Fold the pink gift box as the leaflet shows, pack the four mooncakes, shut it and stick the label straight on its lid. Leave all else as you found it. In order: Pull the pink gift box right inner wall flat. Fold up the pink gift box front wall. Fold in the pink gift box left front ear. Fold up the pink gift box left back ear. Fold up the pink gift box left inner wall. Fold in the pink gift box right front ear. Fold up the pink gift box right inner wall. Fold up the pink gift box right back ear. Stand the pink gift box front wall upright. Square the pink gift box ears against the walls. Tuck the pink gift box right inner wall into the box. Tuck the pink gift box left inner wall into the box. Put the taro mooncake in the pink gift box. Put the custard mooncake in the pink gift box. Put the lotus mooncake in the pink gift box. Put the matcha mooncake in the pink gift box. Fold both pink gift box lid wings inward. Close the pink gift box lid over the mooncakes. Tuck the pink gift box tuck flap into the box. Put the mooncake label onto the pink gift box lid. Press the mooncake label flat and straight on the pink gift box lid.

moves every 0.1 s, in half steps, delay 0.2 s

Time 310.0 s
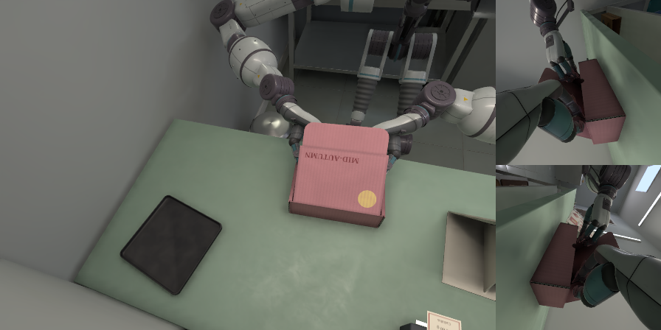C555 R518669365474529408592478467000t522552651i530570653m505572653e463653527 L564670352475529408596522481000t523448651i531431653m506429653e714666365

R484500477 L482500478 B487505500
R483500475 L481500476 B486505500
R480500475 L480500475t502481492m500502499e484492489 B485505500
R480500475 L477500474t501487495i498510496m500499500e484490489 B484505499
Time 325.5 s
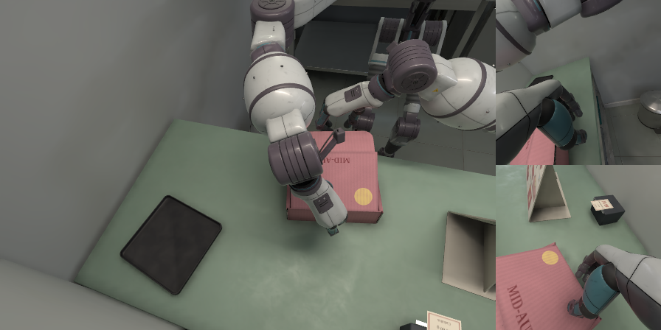C555 R526669332499587549544544422054t522521654i530595654m506596655e504609436 L544660389501599515600499499030t521467653i529417654m506417654e667664378

L498518482493500500500
Ri500501500 L501530490482500502500
Rt500499499 L500536493473498502500
Ri500498500 L500536493469498503500
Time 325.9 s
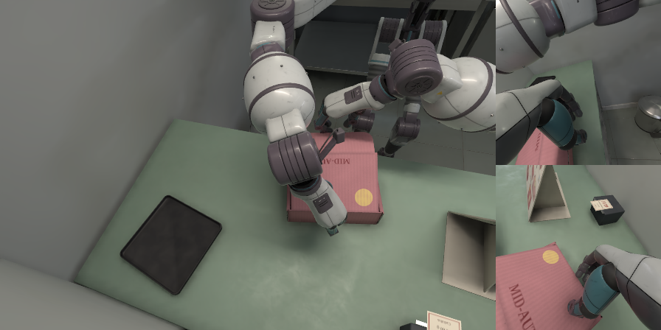C555 R526669332499587549544544422055t522521654i530597654m506596655e504609436 L542657385502598518600498500030t521467653i529417654m506417654e665661377

Rt499498500 L501536490467498504500
L501534490469498503500
Ri500496500 L501522490479498501500m499499501
Rt500498500i500495500 L500510493491498501500m498499501
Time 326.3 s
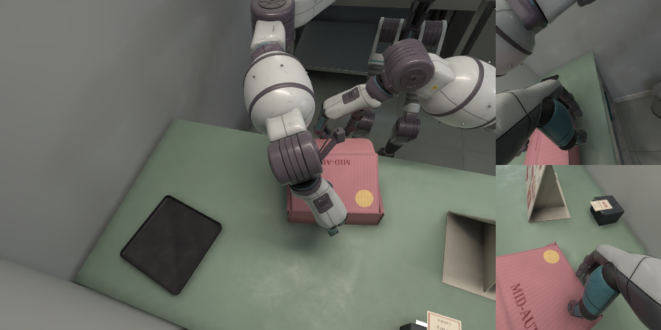C555 R526669332499587549544544422056t521521653i530598654m506596655e504609436 L542664383500600497600500499029t521467653i529417654m507417654e669663377

hold
Ri501494500 L500502493
hold
Ri501494500
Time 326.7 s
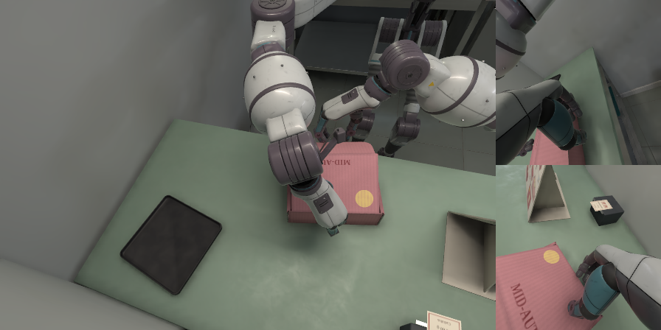C555 R526669332499587549544544422056t521521653i529598655m506596655e504609436 L542666382499599488600501499030t521467653i529417654m506417655e670664377

hold
Ri501493500 L500504488497498499500e505494497
R500504500504496502500t500498501 L498512478491496501500e510494496
R499504498507494503500 L496516467485494502500
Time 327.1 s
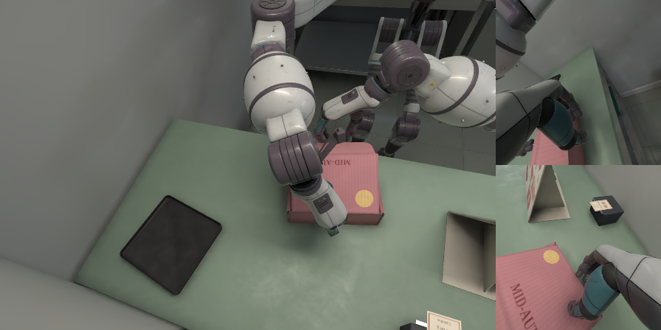C555 R526669331499587549544544422056t521520653i530597655m506596655e504609436 L542666382499599488600501499030t521467653i529417654m506417655e670664377

R500506496507494503500i501492499 L498520462482494502500
R499506498506496501500 L497514460487496501500m499499499
Ri500494499 L495506458496498500500
Rt498500500 L496500455503498501500
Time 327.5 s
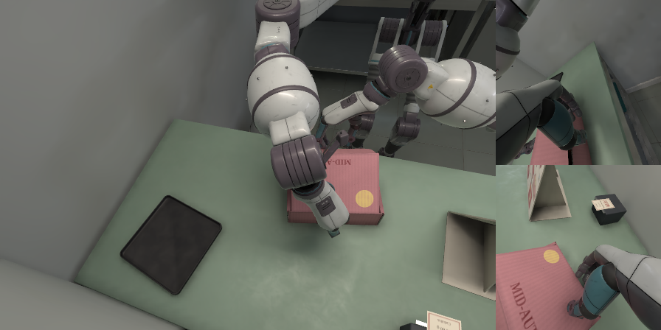C555 R526668330496586551545547424056t522519654i530595655m506596655e508608433 L541669377498598479600502500030t521467653i529417654m506417655e672663377

Ri500499500 L498498454508498502500
R496512505496500498500t499500500i500504500 L498498462510498501500
R494512506487502494500i500506500 L497500476m499499501
R494514509480504491500i500507500
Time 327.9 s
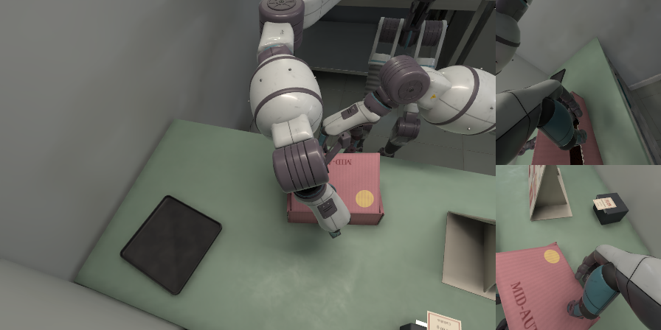C555 R526668330496585553545549425053t522519654i530590654m506596655e509608431 L541670369498598480600502500030t521467653i529417654m506417654e672662376

R493514511478504490500t498502499
R494516513478504490500i500501500
R495520510478506488500
R495524510479504489500t497502500i500499500e454518552
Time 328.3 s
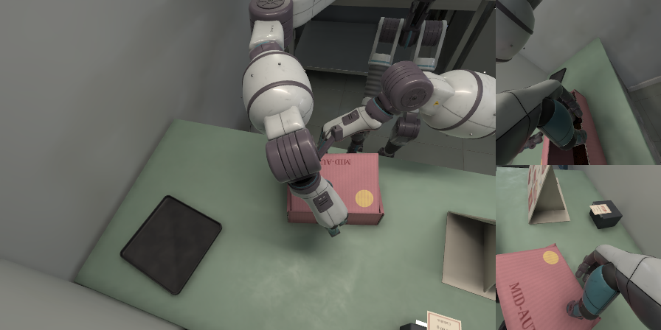C555 R526668331500590544546539420057t523519653i530596654m506596655e502609438 L540670367499598483600501500030t521467653i529417654m505417655e672662376

R495526508
R496526505493502497500
hold
Rt498502501
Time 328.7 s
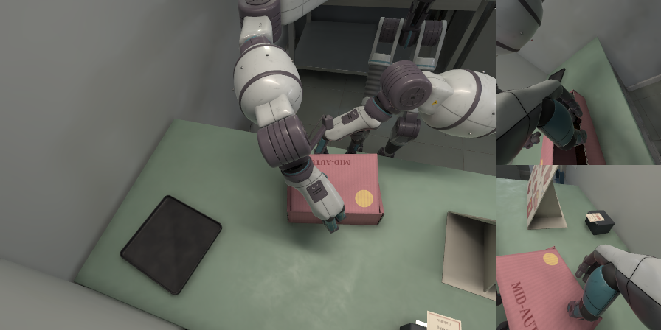C555 R526667332506594534546528415056t522520652i530596654m506596655e496610445 L540671368499598482600501499029t521467653i529417654m506417655e672662376

hold
hold
L500496493m498498500
L501494497
R498528504 L499494503
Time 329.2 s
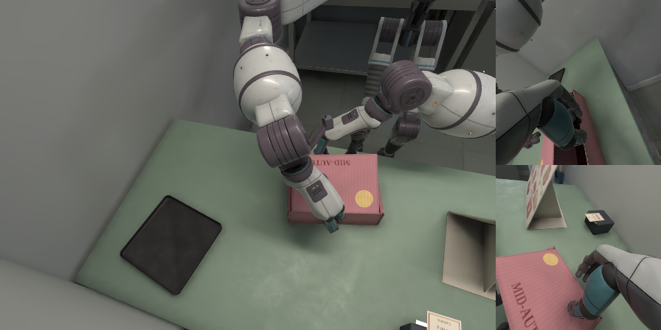C555 R526667332506594534545528415055t521520653i530596654m506596655e496610445 L540671367499598482600501499029t521467653i529417654m506417655e671662376

L499494506
L500496504
Lm499499500
Rt498503500
